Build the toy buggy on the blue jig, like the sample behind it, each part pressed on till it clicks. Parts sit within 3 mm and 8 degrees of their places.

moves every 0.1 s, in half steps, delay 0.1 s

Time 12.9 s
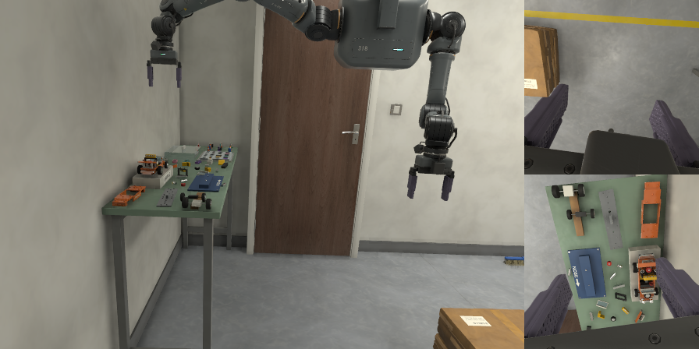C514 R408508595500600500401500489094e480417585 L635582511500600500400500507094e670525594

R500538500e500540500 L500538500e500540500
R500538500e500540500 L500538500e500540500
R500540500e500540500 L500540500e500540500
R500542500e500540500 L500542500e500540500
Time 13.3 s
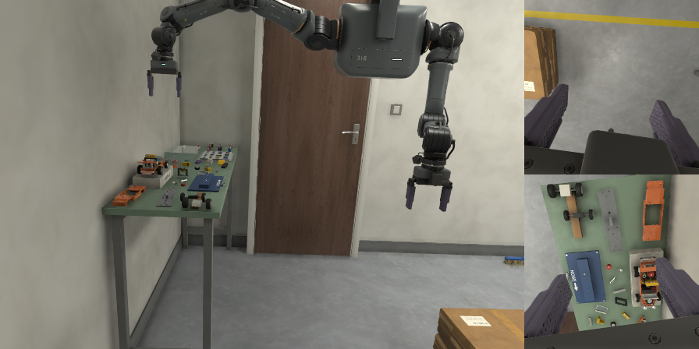C514 R408517595500600500401500489094e480426585 L635591511500600500400500507094e670534594

R502540500e500540500 L500540500e500540500
R500540500e500540500 L500540500e500540500
R500538500e500540500 L500538500e500540500
R500538500e500538502 L500538500e500540500
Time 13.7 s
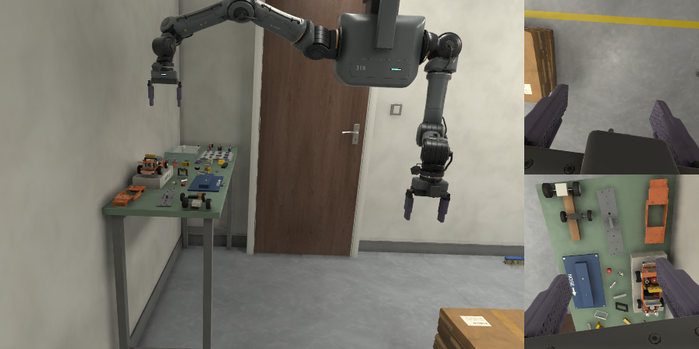C514 R408526595500600500401500489094e480435585 L635600511500600500400500507094e670543594

R500540500e500540500 L500542500e500540500
R500540500e500542500 L500540500e500540500
R500540500e500540500 L500538500e500540500
R500538500e500538502 L500538500e500540500
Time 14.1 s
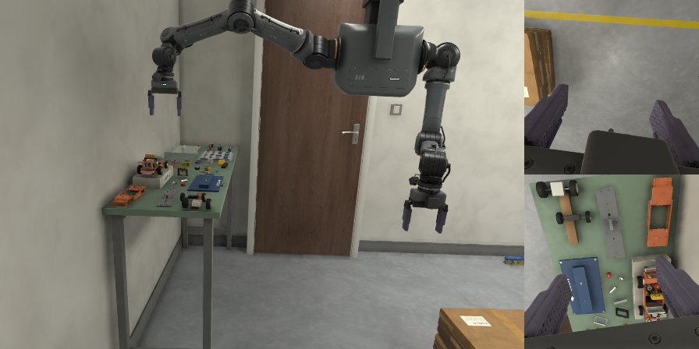C514 R408535595500600500401500489094e480444585 L635609511500600500400500507094e670552594

R500540500e500540500 L500542500e500540500
R500542500e500542500 L500542500e500540500
R500540500e500540500 L500538500e500540500
R500538500e500540500 L500538500e500540500
